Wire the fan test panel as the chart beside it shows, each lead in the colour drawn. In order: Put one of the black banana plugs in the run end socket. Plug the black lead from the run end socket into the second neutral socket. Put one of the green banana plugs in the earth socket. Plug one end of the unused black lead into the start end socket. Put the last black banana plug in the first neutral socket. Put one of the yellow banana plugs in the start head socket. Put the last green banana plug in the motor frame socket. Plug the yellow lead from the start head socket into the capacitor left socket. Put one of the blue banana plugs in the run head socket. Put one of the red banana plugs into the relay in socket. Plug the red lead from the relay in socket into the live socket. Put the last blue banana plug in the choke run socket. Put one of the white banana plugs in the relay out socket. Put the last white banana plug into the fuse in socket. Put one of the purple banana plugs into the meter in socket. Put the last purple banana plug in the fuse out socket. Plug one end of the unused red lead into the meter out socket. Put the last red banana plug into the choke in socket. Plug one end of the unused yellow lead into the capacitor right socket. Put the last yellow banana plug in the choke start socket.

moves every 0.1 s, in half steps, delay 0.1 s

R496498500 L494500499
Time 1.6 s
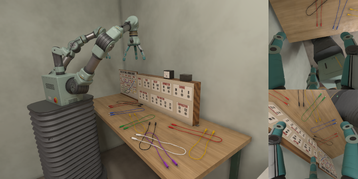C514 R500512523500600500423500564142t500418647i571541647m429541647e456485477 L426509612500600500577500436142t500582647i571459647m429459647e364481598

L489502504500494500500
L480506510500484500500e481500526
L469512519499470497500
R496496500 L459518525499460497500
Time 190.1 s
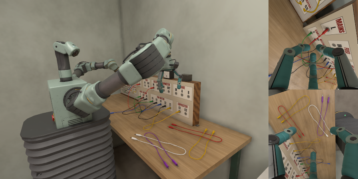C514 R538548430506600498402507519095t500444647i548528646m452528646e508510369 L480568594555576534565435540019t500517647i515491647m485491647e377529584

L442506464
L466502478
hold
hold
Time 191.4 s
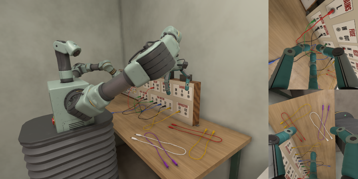C514 R546548416507600498402507519095t500444647i548528646m452528646e516510354 L476569573555577533565436540019t500517647i515491647m485491647e376530570

B498447500
B499456500
B499467500
B500481500
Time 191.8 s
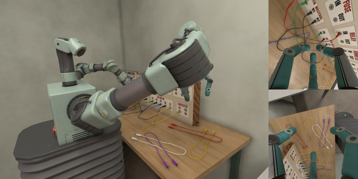C514 R558548395506600499402506519095t500444647i548528646m452528646e527509335 L488569551555576534565436540019t500517647i515491647m485491647e387531550

hold
L493500506
hold
hold
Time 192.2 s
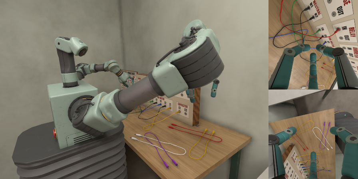C514 R560548392506600498402507519095t500444647i548528646m452528646e530509331 L490570548555577533565436541019t500517647i515491647m485491647e389531545

hold
hold
hold
hold
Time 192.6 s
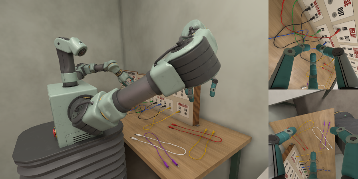C514 R560548392507600498402507519095t500444647i548528646m452528646e530510331 L490569548555577533565436540019t500517647i515491647m485491647e389531546

hold
L493502501500490500500
L489506499500478500500
L485512499500466500500
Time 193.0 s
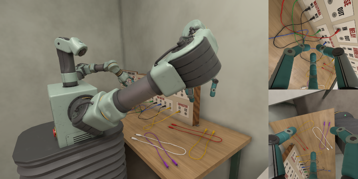C514 R560548392506600498402507519095t500444647i548528646m452528646e530510331 L490570549555577534564436541019t500517647i515491647m485491647e389531546

L480518500500458500500
L478522501500454500500
L473524501500452500500
L472526502500452500500
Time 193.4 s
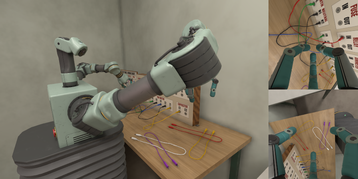C514 R560548392506600498402507519095t500444647i548528646m452528646e530510331 L487573549546577545554436554019t500517647i515491647m485491647e393529545

L471526504500452500500
L471526504502450501500
L472526502502450501500
L472526502500452500500e550482493
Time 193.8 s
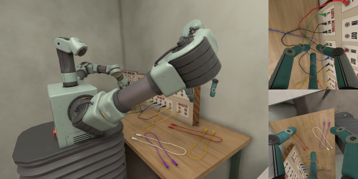C514 R560548392507600498402507519095t500444647i548528646m452528646e530510331 L482577550532577555538436567019t500517647i515491647m485491647e399527545

L474526503500452500500
L473526505500452500500
L473526505500452500500
L471526504499452502500
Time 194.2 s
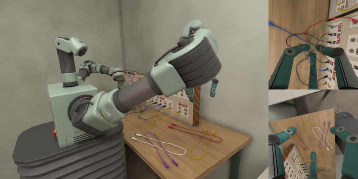C514 R560548392506600498402507519095t500444647i548528646m452528646e530510331 L478582551516577562518436575019t500517647i515491647m485491647e406524544

L473526505500450500500
L473526505500450500500
L472526507500452500500
L471528506500452500500
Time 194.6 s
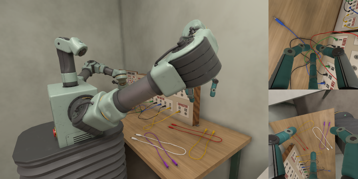C514 R560548392507600498402507519095t500444647i548528646m452528646e530510331 L473587552498577564496436577019t500517647i515491647m485491647e412524544

L471526506500452500500
L473528505500452500500
L473526505500452500500
L472526507500452500500
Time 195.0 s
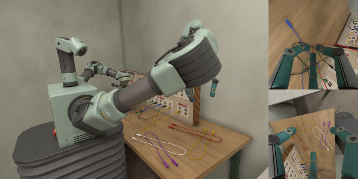C514 R560548392507600498402507519095t500444647i548528646m452528646e530510331 L468592553481577561476436573019t500517647i515491647m485491647e417526544

L472526507500452500500
L472528507500452500500
L472528507498452499500
L472528507498452499500
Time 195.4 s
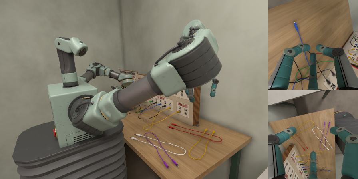C514 R560548392506600498402507519095t500444647i548528646m452528646e530510331 L464596554465577553457436564019t500517647i515491647m485491647e420530544

L474526508500452500500
L474528508500452500500
L474528508500452500500
L473530510500452500500e507524503
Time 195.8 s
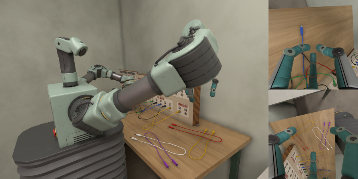C514 R560548392506600498402507519095t500444647i548528646m452528646e530510331 L459601555452577541441437550019t500517647i515491647m485491647e422534545

L472530507500450500500e508518502
L474530508500450500500e505522503
L475530506500452500500
L477532507500452500500
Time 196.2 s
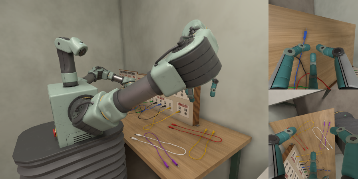C514 R560548392507600498402507519095t500444647i548528646m452528646e530509331 L455607557442577526429437532019t500517647i515491647m485491647e422537545

L480532506500452500500
L484534506501452498500
L489536504501452498500
L494534504501452498500
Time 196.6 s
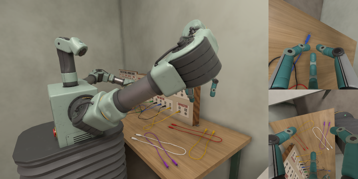C514 R560548392507600498402507519095t500444647i548528646m452528646e530509331 L452612557437577509424437511019t500517647i515491647m485491647e422543546

L495530502500452500500
L496522503500456500500
L497516501500464500500
L498508499501476498500
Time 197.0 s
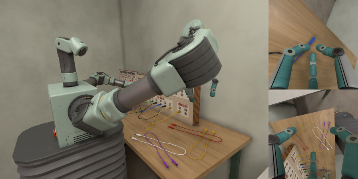C514 R560548392506600498402507519095t500444647i548528646m452528646e530509331 L451618557437577492423437490019t500517647i515491647m485491647e422549547

L498502499
hold
hold
L479510492500498500500
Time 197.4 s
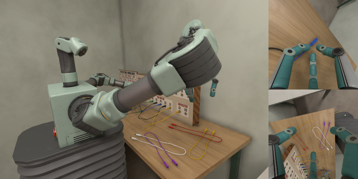C514 R560548392506600498402507519095t500444647i548528646m452528646e530509331 L451619557439578486424437482019t500517647i515491647m485491647e422551547

L464522487
L464530487499498502500
L477532492
L491532496
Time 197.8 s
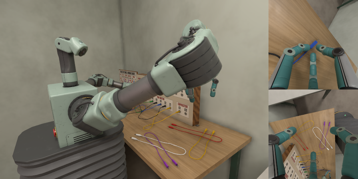C514 R560548392506600498402507519095t500444647i548528646m452528646e530509331 L447622556439578485425437481019t500517647i515491647m485491647e418553548

L496532498
L499522497
hold
Li501495502m499495501
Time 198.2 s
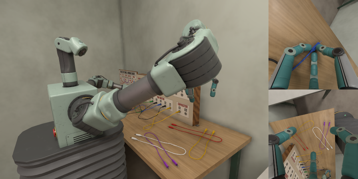C514 R560548392506600498402507519095t500444647i548528646m452528646e530509331 L447627556439577485425437481015t500517647i514496645m485496646e419556548

hold
Li503492503m499493502
Lm498492503
L494508499500500500500i481507488m519505490
Lm520506489
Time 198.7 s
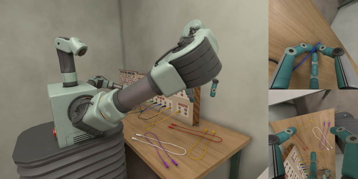C514 R560548392506600498402507519095t500444647i548528646m452528646e530510331 L447627556439578485425437481014t500517647i513497644m485497645e419556548

Li484506490m516505491
L496500500i488502493m510500495
Lt500498499
Lm509500496
Lt500498499i488502493m509500496
hold
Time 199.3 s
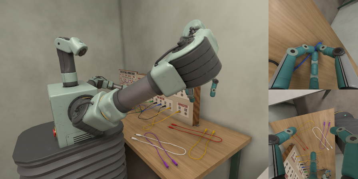C514 R560548392506600498402507519095t500444647i548528646m452528646e530509331 L446628556439577484425437481007t500518647i507500641m491500642e418557548

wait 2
L499494497
L501486494500502500500
L508480482500510500500
L518478466501522498500
L528478449501534498500
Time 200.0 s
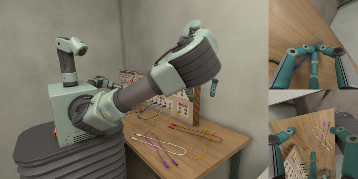C514 R560548392506600498402507519095t500444647i548528646m452528646e530509331 L447626555438577486424437483006t500517646i507499641m491500642e418556548

L535476435500542500500
L543474423500546500500
L546474416498548499500t500499500
L551474411498548499500
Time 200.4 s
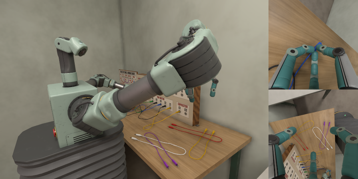C514 R560548392506600498402507519095t500444647i548528646m452528646e530509331 L453623545437578501422437501006t500517646i507499641m491500642e423553547

L549474410498548499500
L549474410500548500500
L549474410500548500500
L549476410498548499500
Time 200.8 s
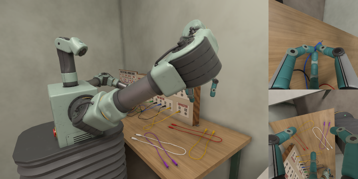C514 R560548392506600498402507519095t500444647i548528646m452528646e530509331 L462619531440578518425437523006t500517647i507499641m491500642e433550544

L549476410498548499500e587472455
L551476411498548499500e587470450
L550474413498548499500e589466442
L553472415498548499500e586472439
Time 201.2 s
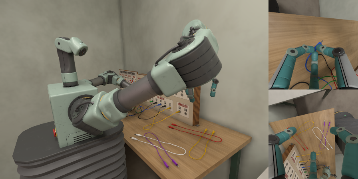C514 R560548392506600498402507519095t500444647i548528646m452528646e530509331 L470615516447578534434438543006t500517647i507499641m491500642e446546537

L557470421499548497500
L562466425499548497500
L565462433498548499500
L570458440500550500500
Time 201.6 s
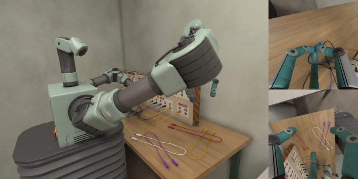C514 R560548392506600498402507519095t500444647i548528646m452528646e530509331 L481611504459579546448438559006t500517647i507499641m491500642e459540527

L573456448500550500500
L578454457498550499500
L578452466498548499500
L581450474498548499500
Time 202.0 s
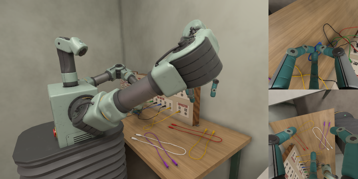C514 R560548392506600498402507519095t500444647i548528646m452528646e530509331 L494604495473579555467439572006t500517647i507499641m491500642e469533516

L581448478499548497500
L584448482499550497500
L583448484501550498500
L582446485500550500500
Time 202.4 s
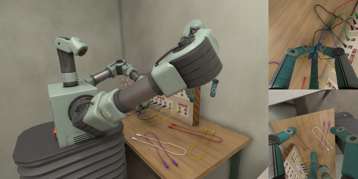C514 R560548392506600498402507519095t500444647i548528646m452528646e530509331 L508596492490579560487439578006t500517647i507499641m491500642e472525508

L582446485500548500500
L581446487498548499500
L583446488499548497500
L583446488499550497500
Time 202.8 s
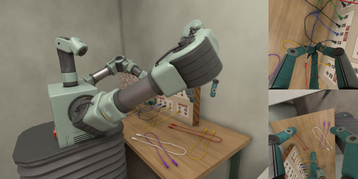C514 R560548392506600498402507519095t500444647i548528646m452528646e530509331 L523587489506580560510439579006t500517647i507499641m491500642e473519503

L584446486501550498500
L584448486500550500500
L583450488500550500500
L587450490498550499500
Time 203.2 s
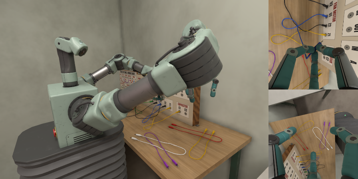C514 R560548392506600498402507519095t500444647i548528646m452528646e530509331 L537579487523580556531440573006t500517647i507499641m491499642e473515500

L587454492499548497500
L590466500499548497500
L588482506499548497500
L575502515501550498500
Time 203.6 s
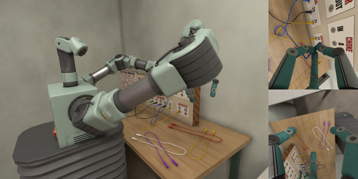C514 R560548392506600498402507519095t500444647i548528646m452528646e530509331 L553573485537580547550440562006t500517647i507499641m491499642e474516499

L557518520501548498500
L538524522501544498500
L525522518498538499500
L512514512498526499500
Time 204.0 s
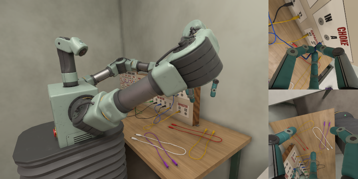C514 R560548392506600498402507519095t500444647i548528646m452528646e530509331 L563576488548580536565440547006t500517647i507499641m491499642e474522503

hold
hold
hold
hold
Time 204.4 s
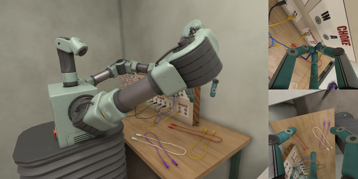C514 R560548392506600498402507519095t500444647i548528646m452528646e529509331 L565577489551580531568440542006t500517647i507499641m491499642e473525506

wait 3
L496498503
hold
hold
L499500506505498494500
L504502511510496489500
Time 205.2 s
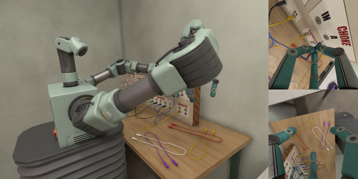C514 R560548392506600498402507519095t500444647i548528646m452528646e529509331 L565577489551580531568440542006t500517647i507499641m491499642e473525506

L507502512510496489500
L508500511
L509498509502500496500
L511496510
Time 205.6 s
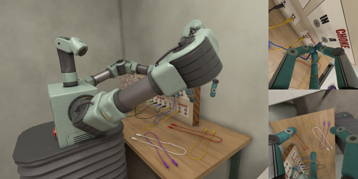C514 R560548392506600498402507519095t500444647i548528646m452528646e529509331 L566578491555576535565435540006t500517647i507499641m491499642e474526506

L511496510
L512494512
L512494512
L516494514
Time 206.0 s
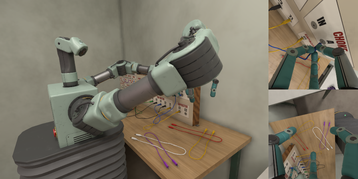C514 R560548392506600498402507519095t500444647i548528646m452528646e529509331 L568578492555576535564435540006t500517647i507499641m491498642e474526506

L517494515
L517492515m510503495
L517492517i488506492
L516494518m509506494
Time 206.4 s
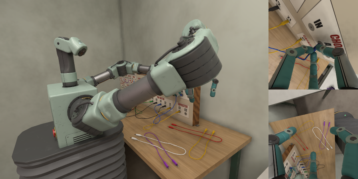C514 R560548391507600498402507519095t500444647i548528646m452528646e530509331 L570577493555576535565435540007t500517647i507496642m491495643e475527505

L514496518m509507494
hold
hold
hold
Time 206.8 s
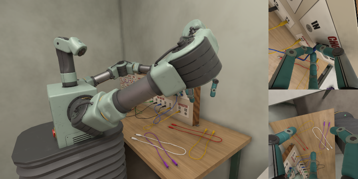C514 R560548391507600498402507519095t500444647i548528646m452528646e530509331 L571576494555576534565436540009t500517647i506494642m490494643e476528504

L497498505
L489502499
L487502499
hold
hold
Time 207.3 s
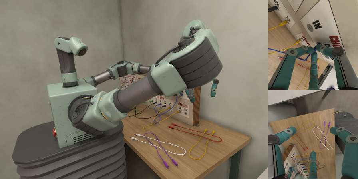C514 R560548392506600498402507519095t500444647i548528646m452528646e530509331 L571577493555576535565435540006t500517647i506498641m490497642e475527505

hold
hold
hold
Lt500501500i511491507m494492505
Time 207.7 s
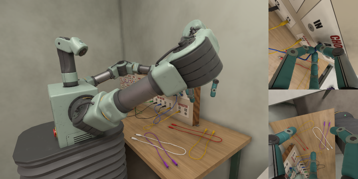C514 R560548392506600498402507519095t500444647i548528646m452528646e530509331 L570577493555576535564435540006t500517647i506499641m489499642e475527505

L496494500i513489507m493491505
L492492498i515488507m493490505
L489492495500498500500i505496502m497495502
L482486492500488500500i499501500m501500500
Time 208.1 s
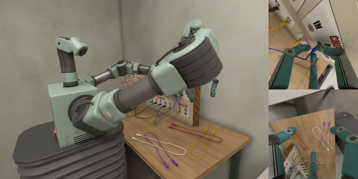C514 R560548392506600498402507519095t500444647i548528646m452528646e530509331 L570577493555576535564435540021t500518647i516490647m484491647e475527505

L476480486500478500500i497503499m502502499
L465470477500466500500
L455464470500458500500
L443470462500452500500
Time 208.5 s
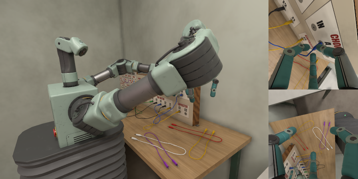C514 R560548392506600498402507519095t500444647i548528646m452528646e529509331 L567574492551576540560435546020t500518647i516491647m484490647e475523503

L433480455500450500500
L426496454500448500500
L425508454500448500500
L425518454499448502500
